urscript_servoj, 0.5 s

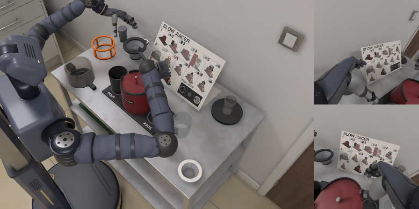R joints 88 36 -77 106 66 -71 79, 569 -36 243, -4 40 -92, 100 1 -4, 43, tips 15 18 124, 24 76 125, 6 76 125, -10 41 66, -22 39 59. L joints 62 58 -37 95 88 -68 42, 598 257 290, 0 -64 -76, -100 0 0, 96, tips 15 12 123, 21 -106 124, 4 -106 125, -13 -107 122, -28 -104 102. Torso joints 635. Base. Camera 34 -786 1245, 35 48 -80, 81 -59 1
servoj([1.5441, 0.6347, -1.3364, 1.8464, 1.1500, -1.2331, 1.3752]) # right
rq_move(141) # right
set_thumb([0.015, 0.018, 0.124]) # right
set_index([0.024, 0.076, 0.125]) # right
set_middle([0.006, 0.076, 0.125]) # right
set_ring([-0.010, 0.041, 0.066]) # right
set_little([-0.022, 0.039, 0.059]) # right
servoj([1.0859, 1.0191, -0.6529, 1.6640, 1.5400, -1.1793, 0.7276]) # left
rq_move(0) # left
set_thumb([0.015, 0.012, 0.123]) # left
set_index([0.021, -0.106, 0.124]) # left
set_middle([0.004, -0.106, 0.125]) # left
set_ring([-0.013, -0.107, 0.122]) # left
set_little([-0.028, -0.104, 0.102]) # left
set_torso([0.635])
set_base([0.000, 0.000, 0.0000])

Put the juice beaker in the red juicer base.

servoj([1.4230, 0.9115, -1.3307, 1.8535, 1.1684, -1.0586, 1.3353]) # right
set_index([0.024, 0.075, 0.125]) # right
set_ring([-0.010, 0.040, 0.066]) # right
set_little([-0.021, 0.040, 0.058]) # right
servoj([1.0845, 1.0176, -0.6512, 1.6633, 1.5381, -1.1805, 0.7272]) # left
set_base([0.000, 0.000, 0.0002])
